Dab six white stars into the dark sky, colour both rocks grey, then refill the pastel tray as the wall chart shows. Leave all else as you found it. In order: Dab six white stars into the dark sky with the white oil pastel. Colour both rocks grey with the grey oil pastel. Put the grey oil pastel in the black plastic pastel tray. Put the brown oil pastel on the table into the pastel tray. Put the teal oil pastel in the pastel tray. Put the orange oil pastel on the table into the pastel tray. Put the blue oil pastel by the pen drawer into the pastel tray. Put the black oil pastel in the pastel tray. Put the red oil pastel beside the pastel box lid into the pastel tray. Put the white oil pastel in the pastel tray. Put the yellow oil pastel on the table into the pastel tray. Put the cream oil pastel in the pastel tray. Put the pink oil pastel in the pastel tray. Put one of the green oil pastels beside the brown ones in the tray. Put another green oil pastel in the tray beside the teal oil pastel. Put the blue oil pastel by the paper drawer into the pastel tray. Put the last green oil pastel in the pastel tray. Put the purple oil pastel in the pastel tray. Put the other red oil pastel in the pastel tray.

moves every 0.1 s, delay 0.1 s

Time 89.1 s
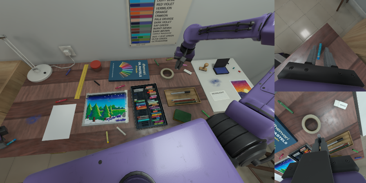C561 R564627364500600500597500474009e599531300 L323651256466588468433501574027e369575199 E483561

L500508499500501501480
hold
hold
hold
hold
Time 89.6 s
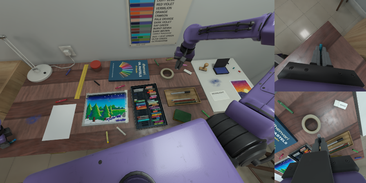C561 R564627364500600500597500474009e599531300 L322657255465588468433500575009e369575201 E483561

hold
L501488501
L503475502500498500500
L517459507501493500500
L534452512500486500500
L556461520500478500500
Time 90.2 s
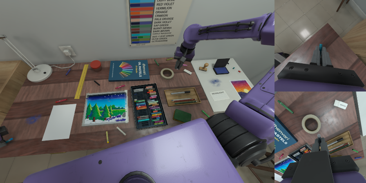C561 R564627364500600500597500474009e599531300 L325649256466588468431499572009e370575199 E483561

L572476527500471499500
L582490531499467499500
L587497533499465499500
L589500533499464499500
L590500533499464499500e493493548
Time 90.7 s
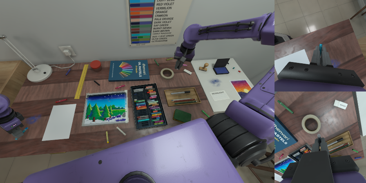C561 R564627364500600500597500474009e599531300 L353641267481589458408499540009e367573207 E483561

L591500534499464499500e496493548
L591500534499464499500e499495549
L591500535500463499500
L591500535500463499500
L591500535500463499500
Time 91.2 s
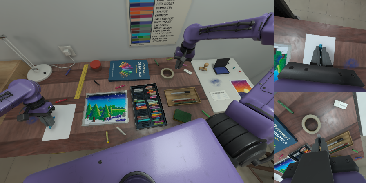C561 R564626364500600500597500474009e599530300 L385641279500588453400499498009e366570226 E483561

L591500536500464499500e509497547
L591500536500464499500e512498546
L591500537500464499500e514500545
L591500538501463499500e517499545
L590499538501463499500e520500545
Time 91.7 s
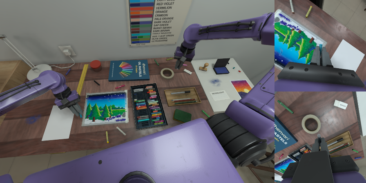C561 R564626364500600500597500474009e599530300 L423641294524588460415499448009e370568245 E483561

L590499538501463499500e522502544
L590500538501463498500e526501545
L589500539501463498500e529500544
L589500540501464498500e535497546
L588500539501464499500e539496545
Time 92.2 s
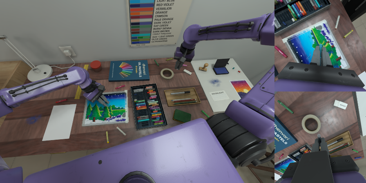C561 R564627364500600500597500474009e599531300 L458642309540589476450499414009e379568263 E483561

L588499539501464499500e547491546
L588499539501463499500e554489545
L586501539501464499500e562482543
L577510535501468499500e569474538
L564520528501474499500e569471530
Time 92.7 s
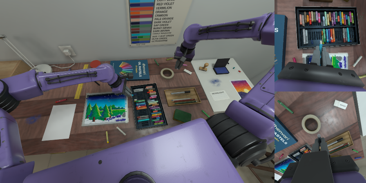C561 R564627364500600500597500474009e599530300 L492641324546589497495499400009e398564281 E483561

L541526519502482499500e556477520
L522527511e540487512
L507525506e524496507
L502521503e514500504
L500514501e509501503
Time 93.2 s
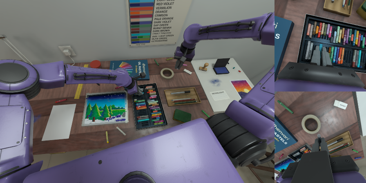C561 R564627364500600500597500474009e598530300 L505650330546588506515499401009e418557290 E483561

hold
hold
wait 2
L500500500
hold
hold
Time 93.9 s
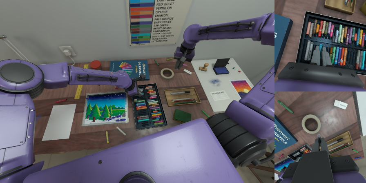C561 R564627364500600500597500474009e599531300 L505654331546588507515500401009e421558290 E483561

L500500500500500500505
hold
hold
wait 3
L499489500
L496477501500501501500e499481495
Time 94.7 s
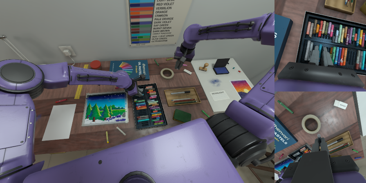C561 R564627364500600500597500474009e599531300 L505654331546588507515500401014e421558290 E483561

L481466505500506503500
L461463509499512507540
L440472515499518511540
L424484519499523513540e468503489
L416495522500526515500e472509491
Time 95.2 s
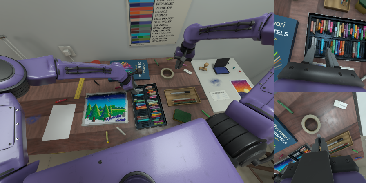C561 R564626364500600500597500474009e598530300 L496643333542591503506501400053e415551287 E483561

L413500523501528516500e476510492
L412501524503528516500e480509493
L411501525504528516500e483506493
L411501525505527516500e484506493
L412502525506527515500e485507494
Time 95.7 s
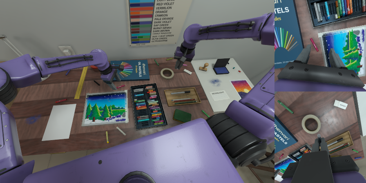C561 R564627364500600500597500474009e599530300 L463641342522597494470501405062e405554283 E483561

L418502524506525514500e485508493
L427501521506522512500
L443501517505517510500
L460500512504512507500
L477501507502507504500
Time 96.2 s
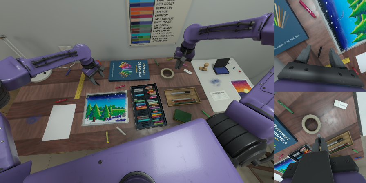C561 R564627364500600500597500474009e599530300 L433642351504600498441501419062e399557281 E483561

L489500503
hold
hold
hold
hold
hold
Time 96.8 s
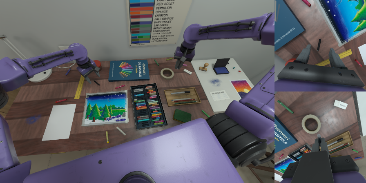C561 R564627364500600500597500474009e599530300 L427642353500600500436500423062e398557280 E483561

L498511503500500500465
L496523506
L494536508e507524509
L494542508e507528508
L495538505e506525507
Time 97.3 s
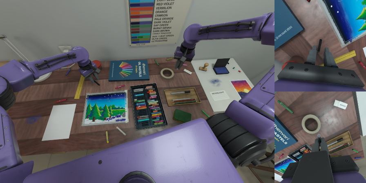C561 R564626364500600500597500474009e599530300 L426647355500600500436500423027e400560282 E483561

L498529502e504518504
L499517500
L500508500501500500480
hold
hold
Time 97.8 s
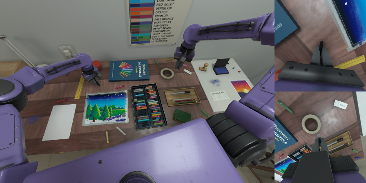C561 R564627364500600500597500474009e599531300 L425659356500600500436500423010e402568284 E483561

hold
hold
L500501500500500500497
L500501500500500500504
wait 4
L500488500
L502475499500502501500
L512458497499511501500
L526450494498523502500e502474497
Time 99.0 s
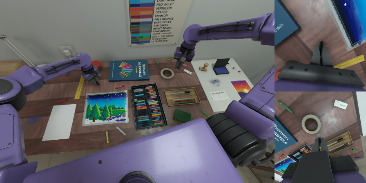C561 R564627364500600500597500474009e599531300 L425656356500600500436500423009e401566283 E483561

L542459491497537504500e510482503
L554474490497548505500e518489508
L560489489497554506500e524498513
L563497489497557506500e527502514
L564500488499557507500e528504514
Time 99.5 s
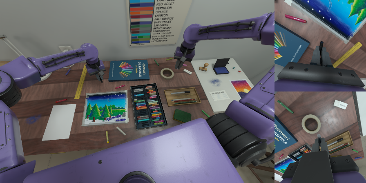C561 R564627364500600500597500474009e599530300 L438642353496600499411495455009e405559285 E483561

L565500488500557507500e529504513
L565499489501557506500e529504512
L565500489502557506500e529505511
L565500490503557506500e529506510
L566500490504557505500e528508509
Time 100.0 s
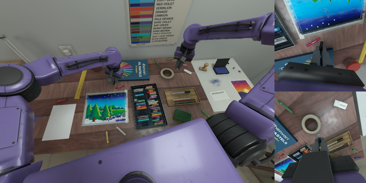C561 R564627364500600500597500474009e598530300 L463642349487599504406486531009e416560290 E483561

L566500491505557504500e527510508
L566501491505556503500e526512507
L560510491505551503500e524518506
L551519492505543502500
L534526494504528501500
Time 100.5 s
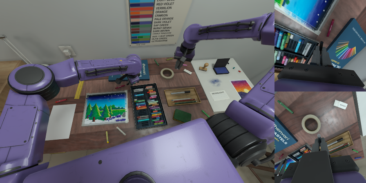C561 R564627364500600500597500474009e598530300 L491642345491597521461477589009e427564293 E483561

L518528498503515500500
L506525499501506499500
L502521500
L500514500
hold
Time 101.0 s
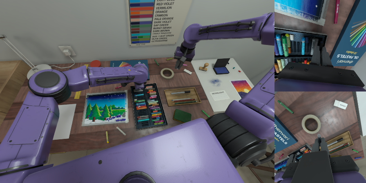C561 R564626364500600500597500474009e599530300 L500652343496597526485474595009e432571293 E483561

hold
hold
hold
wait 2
L500500500500500500510
L500500500500500500508
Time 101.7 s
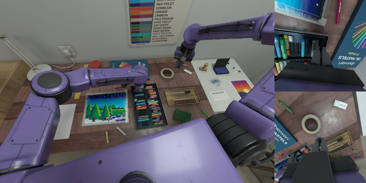C561 R564627364500600500597500474009e599530300 L500654344496597525485474596009e432572293 E483561

hold
hold
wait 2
L500489499499500500500e498497500
L497479499497499500500e494493500
Re500498500 L483467500491497499500e484487498
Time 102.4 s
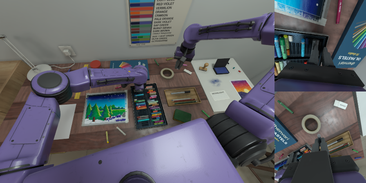C561 R564626364500600500597500474009e599530300 L500654344496597525485474596017e432572293 E483561

L466464501486493498540e473485495
L446471503484489497540e462487492
L433482504486486496524e454493489
L431493505488486496500e456497488
L437497505491487497500e462499488
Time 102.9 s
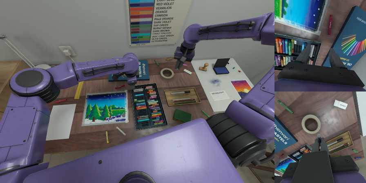C561 R564627364500600500597500474009e598531300 L489643344497599512478488597062e421567292 E483561

L451499504493490498500e472501490
L465500503495493499500
L480500502
hold
hold
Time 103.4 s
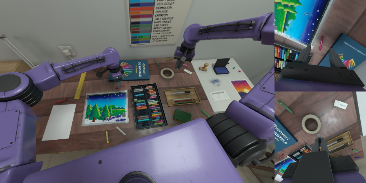C561 R564626364500600500597500474009e599530300 L468642346500600501463499593062e410567288 E483561

hold
hold
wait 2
L501511501500500500465
L503523502
L504537503
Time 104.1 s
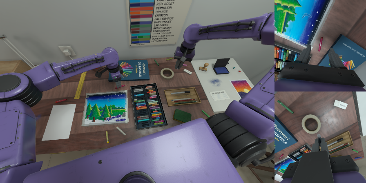C561 R564626364500600500597500474009e598530300 L467643346500600500463500593044e410568288 E483561

L504542503e509525503
L502537503
L501529501
L500517500
L500509500500500500481
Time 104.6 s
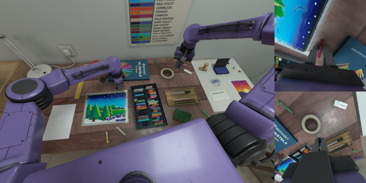C561 R564626364500600500597500474009e598530300 L468657347500600500462500593027e413576289 E483561

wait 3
L500500500500500500497
hold
hold
L500488500
L502475498
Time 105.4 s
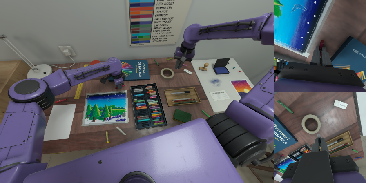C561 R564626364500600500597500474009e598530300 L468658347500600500462500593009e414577289 E483561

L510458489501502500500e491477498
L521451476500504500500
L536459459500506500500
L547474446500508500500e505477501
L555489436500510500500e511484503
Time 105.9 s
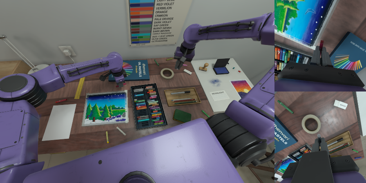C561 R564627364500600500597500474009e599530300 L473645342500600501465499594009e412569289 E483561

L558497432499511500500e519491506
L558500431499511500500e526494508
L557504433499511500500e532496509
L550513441499509500500e534502509
L540523453500507500500e531510508
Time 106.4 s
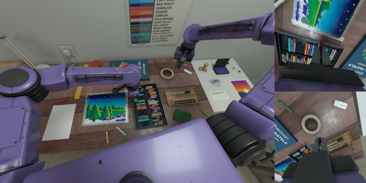C561 R564627364500600500597500474009e598530300 L495642316500600501479499598009e419564291 E483561

L525529469
L513529484500503499500
L505525494
L501520498
L500513500
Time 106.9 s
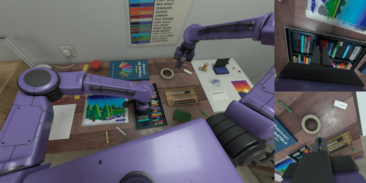C561 R564627364500600500597500474009e598530300 L506651304499600500485500599009e428568293 E483561

hold
hold
hold
hold
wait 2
L500500499500500500505
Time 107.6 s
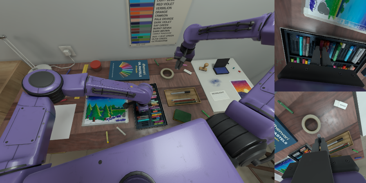C561 R564627364500600500597500474009e598530300 L506655304500600500486500599009e428570293 E483561

hold
hold
L500500500
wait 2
R491502495500492502500 L500488500
R481504488501483504500 L497476500e492486498
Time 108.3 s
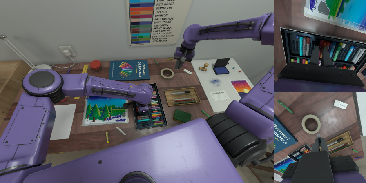C561 R564627364500600500597500474009e598530300 L506655304500600500486500599014e428570293 E483561

R466508478501468508500 L482462500e476477494
R454511470500457511500 L462457501e458473488
R445513463498449513500 L441462501e440475480
R441514460497445514500 L425473502e430483472
R441515458495444513500 L416483501e425490463
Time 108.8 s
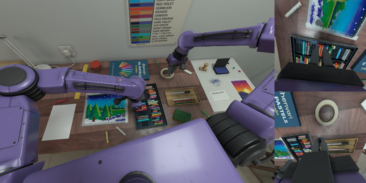C561 R548630355489599496597512522009e602535300 L494641304500600501486499599014e418562290 E483561

R442514457493443513500 L412488501e427496456
R443514456490443512500 L411490501e429498448
R444514456489443510500 L411491500e435499442
R445514456487443508500 L411491500e441502437
R446515456486443507500 L411491500e449504434
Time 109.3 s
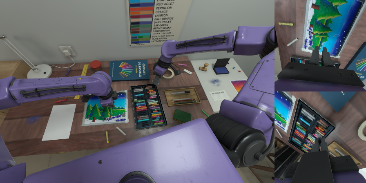C561 R528635340484596477558528577009e597543310 L464637305501600501486499599014e389560273 E483561

R450517459486447505500 L411490501e456509433
R456520463488453503500 L410491501e464509433
R468522474491466502500 L410490501e472510436
R480522483495479501500 L411491500e479511440
R491516492497490500500 L411490500
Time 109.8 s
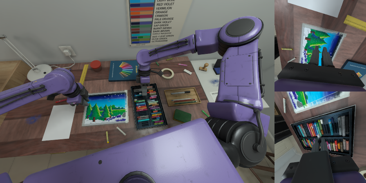C561 R509644324504589454492546589009e575550323 L426633306501600501486499599014e371562246 E483561

R497509497499496500500 L412490500
R500503499 L411490500
L411491500
L417492500
L426492500
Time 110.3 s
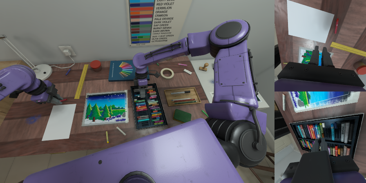C561 R508646323507588453487547587009e571552325 L392628306501600501486500599014e366565227 E483561

L443494500
L460496500
L476498500
hold
hold
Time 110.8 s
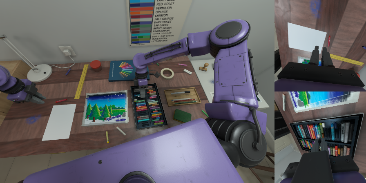C561 R508646323507588453487547587009e571552325 L373626306501600500486500599014e366566223 E483561

hold
hold
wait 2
R500507500
R500513499
R500518499
